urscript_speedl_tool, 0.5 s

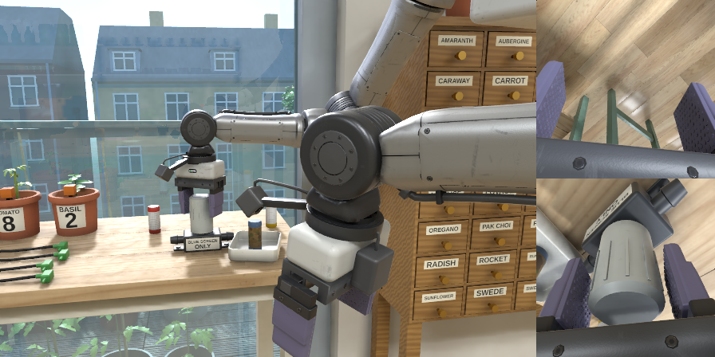R -145 242 916, 0 100 1, -92 0 40, 60. L 56 219 404, -11 98 17, 69 -5 72, 94. Base. Camera 331, 0 19 98, 100 1 0

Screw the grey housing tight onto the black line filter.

speedl(in_tool([0.001, -0.001, -0.001, 0.00, 0.00, -2.08]), a=5) # right
rq_move(92) # right
speedl(in_tool([0.000, 0.000, 0.000, 0.00, 0.00, 0.00]), a=5) # left
rq_move(0) # left
set_base([0.000, 0.000, 0.000])
